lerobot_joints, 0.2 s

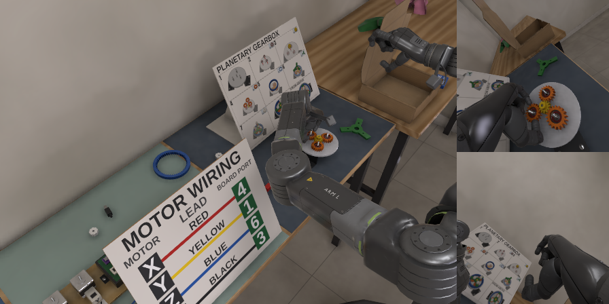R joints 58 64 -45 130 24 -49 52, 521 -204 342, 72 15 -67, 63 27 73, 29, tips 16 16 107, 16 77 108, 6 44 74, -10 40 66, -21 39 59. L joints 75 5 -81 52 91 -52 -31, 579 -77 54, -1 -1 -100, -34 94 0, 21, tips 16 -22 107, 17 -70 108, 6 -45 62, -10 -42 56, -22 -42 51. Torso joints 297. Base. Camera -77 657 958, 59 -38 -72, -54 -84 0
{"right_j1.pos": 57.7, "right_j2.pos": 64.1, "right_j3.pos": -44.8, "right_j4.pos": 130.2, "right_j5.pos": 23.6, "right_j6.pos": -49.3, "right_j7.pos": 52.5, "right_grip.pos": 30, "right_thumb_x.pos": 16.0, "right_thumb_y.pos": 16.3, "right_thumb_z.pos": 107.0, "right_index_x.pos": 16.3, "right_index_y.pos": 77.2, "right_index_z.pos": 108.1, "right_middle_x.pos": 6.0, "right_middle_y.pos": 43.5, "right_middle_z.pos": 73.9, "right_ring_x.pos": -9.8, "right_ring_y.pos": 40.0, "right_ring_z.pos": 66.0, "right_little_x.pos": -21.4, "right_little_y.pos": 39.4, "right_little_z.pos": 59.2, "left_j1.pos": 74.9, "left_j2.pos": 5.1, "left_j3.pos": -81.1, "left_j4.pos": 51.7, "left_j5.pos": 90.9, "left_j6.pos": -51.9, "left_j7.pos": -31.2, "left_grip.pos": 22, "left_thumb_x.pos": 16.3, "left_thumb_y.pos": -21.7, "left_thumb_z.pos": 106.7, "left_index_x.pos": 16.7, "left_index_y.pos": -70.4, "left_index_z.pos": 108.1, "left_middle_x.pos": 6.1, "left_middle_y.pos": -45.2, "left_middle_z.pos": 62.4, "left_ring_x.pos": -9.8, "left_ring_y.pos": -42.5, "left_ring_z.pos": 55.8, "left_little_x.pos": -22.1, "left_little_y.pos": -42.1, "left_little_z.pos": 51.0, "t1.pos": 297.1, "forward.pos": 0.0, "left.pos": 0.0, "turn_left.pos": 0.0}

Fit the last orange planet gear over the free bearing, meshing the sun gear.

{"right_j1.pos": 57.7, "right_j2.pos": 64.1, "right_j3.pos": -44.8, "right_j4.pos": 130.2, "right_j5.pos": 23.6, "right_j6.pos": -49.3, "right_j7.pos": 52.5, "right_grip.pos": 30, "right_thumb_x.pos": 15.8, "right_thumb_y.pos": 15.5, "right_thumb_z.pos": 107.0, "right_index_x.pos": 16.2, "right_index_y.pos": 77.3, "right_index_z.pos": 108.1, "right_middle_x.pos": 6.0, "right_middle_y.pos": 43.4, "right_middle_z.pos": 73.8, "right_ring_x.pos": -9.8, "right_ring_y.pos": 40.0, "right_ring_z.pos": 66.0, "right_little_x.pos": -21.2, "right_little_y.pos": 39.4, "right_little_z.pos": 58.9, "left_j1.pos": 74.8, "left_j2.pos": 5.0, "left_j3.pos": -81.1, "left_j4.pos": 51.5, "left_j5.pos": 90.9, "left_j6.pos": -51.8, "left_j7.pos": -31.3, "left_grip.pos": 22, "left_thumb_x.pos": 16.3, "left_thumb_y.pos": -20.7, "left_thumb_z.pos": 106.7, "left_index_x.pos": 16.7, "left_index_y.pos": -71.5, "left_index_z.pos": 108.1, "left_middle_x.pos": 6.1, "left_middle_y.pos": -44.5, "left_middle_z.pos": 63.1, "left_ring_x.pos": -9.9, "left_ring_y.pos": -41.9, "left_ring_z.pos": 56.4, "left_little_x.pos": -21.8, "left_little_y.pos": -42.1, "left_little_z.pos": 51.0, "t1.pos": 297.0, "forward.pos": 0.0, "left.pos": -0.1, "turn_left.pos": 0.0}
